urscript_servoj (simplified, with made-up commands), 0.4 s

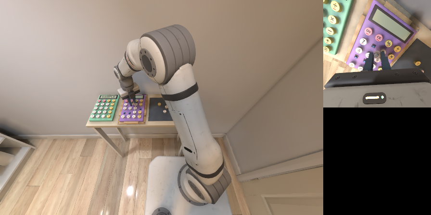R joints -41 30 100 0 50 2, 472 353 72, 0 1 -100, 62 -79 0, 19. Torso joints 404. Camera -1 153 628, 61 2 -79, 3 -100 0
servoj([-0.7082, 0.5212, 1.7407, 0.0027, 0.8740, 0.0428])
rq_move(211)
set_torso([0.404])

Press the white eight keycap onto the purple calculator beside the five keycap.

servoj([-0.7231, 0.5639, 1.6861, 0.0016, 0.8843, -0.0939])
rq_move(233)
